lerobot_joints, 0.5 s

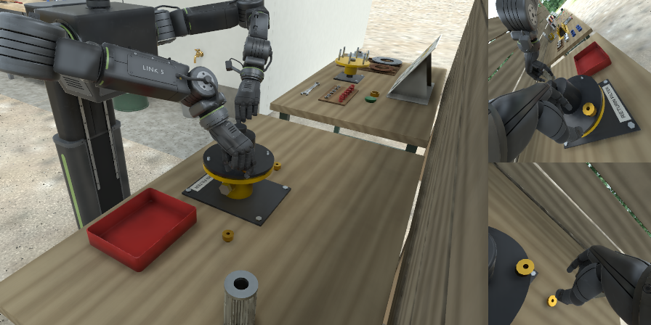R joints 108 35 -118 103 61 -57 81, 579 -120 164, 0 1 -100, 100 0 0, 22, tips 13 15 104, 13 63 105, 6 37 62, -8 34 55, -18 33 50. L joints 107 48 -113 113 105 -40 -15, 468 84 177, 1 0 -100, -30 96 0, 22, tips 13 -16 104, 12 -63 105, 5 -36 62, -8 -34 55, -18 -33 49. Torso joints 757. Base. Camera 906 -682 572, -42 75 -51, 86 51 4
{"right_j1.pos": 108.1, "right_j2.pos": 35.0, "right_j3.pos": -118.3, "right_j4.pos": 103.5, "right_j5.pos": 61.3, "right_j6.pos": -57.5, "right_j7.pos": 81.3, "right_grip.pos": 27, "right_thumb_x.pos": 13.0, "right_thumb_y.pos": 15.3, "right_thumb_z.pos": 104.4, "right_index_x.pos": 13.0, "right_index_y.pos": 62.9, "right_index_z.pos": 105.3, "right_middle_x.pos": 5.6, "right_middle_y.pos": 36.9, "right_middle_z.pos": 62.2, "right_ring_x.pos": -8.2, "right_ring_y.pos": 34.4, "right_ring_z.pos": 54.8, "right_little_x.pos": -17.8, "right_little_y.pos": 32.7, "right_little_z.pos": 49.8, "left_j1.pos": 106.8, "left_j2.pos": 47.5, "left_j3.pos": -112.9, "left_j4.pos": 113.2, "left_j5.pos": 105.4, "left_j6.pos": -39.9, "left_j7.pos": -15.3, "left_grip.pos": 27, "left_thumb_x.pos": 12.5, "left_thumb_y.pos": -15.6, "left_thumb_z.pos": 104.2, "left_index_x.pos": 12.2, "left_index_y.pos": -63.4, "left_index_z.pos": 105.5, "left_middle_x.pos": 5.1, "left_middle_y.pos": -36.4, "left_middle_z.pos": 62.4, "left_ring_x.pos": -8.5, "left_ring_y.pos": -33.8, "left_ring_z.pos": 55.3, "left_little_x.pos": -18.0, "left_little_y.pos": -33.2, "left_little_z.pos": 48.8, "t1.pos": 757.0, "forward.pos": 0.0, "left.pos": 0.0, "turn_left.pos": 0.0}

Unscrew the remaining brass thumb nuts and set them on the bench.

{"right_j1.pos": 112.5, "right_j2.pos": 15.1, "right_j3.pos": -120.8, "right_j4.pos": 96.3, "right_j5.pos": 72.8, "right_j6.pos": -74.8, "right_j7.pos": 112.6, "right_grip.pos": 28, "right_thumb_x.pos": 13.1, "right_thumb_y.pos": 15.2, "right_thumb_z.pos": 104.5, "right_index_x.pos": 13.8, "right_index_y.pos": 63.1, "right_index_z.pos": 105.2, "right_middle_x.pos": 5.6, "right_middle_y.pos": 36.9, "right_middle_z.pos": 62.3, "right_ring_x.pos": -8.3, "right_ring_y.pos": 33.7, "right_ring_z.pos": 55.3, "right_little_x.pos": -17.3, "right_little_y.pos": 32.8, "right_little_z.pos": 49.2, "left_j1.pos": 106.3, "left_j2.pos": 44.6, "left_j3.pos": -112.0, "left_j4.pos": 115.0, "left_j5.pos": 104.9, "left_j6.pos": -39.5, "left_j7.pos": -14.9, "left_grip.pos": 27, "left_thumb_x.pos": 12.8, "left_thumb_y.pos": -16.0, "left_thumb_z.pos": 104.2, "left_index_x.pos": 12.1, "left_index_y.pos": -63.2, "left_index_z.pos": 105.4, "left_middle_x.pos": 4.7, "left_middle_y.pos": -36.5, "left_middle_z.pos": 62.2, "left_ring_x.pos": -8.5, "left_ring_y.pos": -33.5, "left_ring_z.pos": 55.1, "left_little_x.pos": -17.6, "left_little_y.pos": -33.3, "left_little_z.pos": 49.2, "t1.pos": 756.6, "forward.pos": 0.2, "left.pos": -0.1, "turn_left.pos": 0.0}
